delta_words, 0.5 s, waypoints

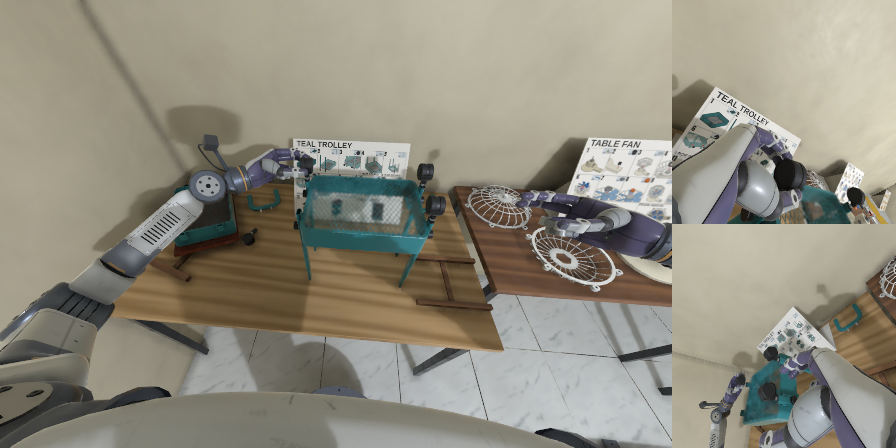R 359 277 269, -100 0 8, 8 34 94, 79, tips 15 0 124, 24 93 125, 6 94 126, -10 40 66, -22 39 60. L -82 330 479, 99 11 -4, -4 -2 -100, 34, tips 15 -21 125, 24 -70 125, 7 -71 125, -11 -43 56, -22 -41 51. Base. Head 5 49. Camera 678, 0 76 65, 100 0 0

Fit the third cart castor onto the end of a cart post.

R right 0 open 1t500499500i500500500m500501500r500500500l500500500 L right 0 open 10t500506500i500494500m500494500r501500500l500500500 B500500500 E500500
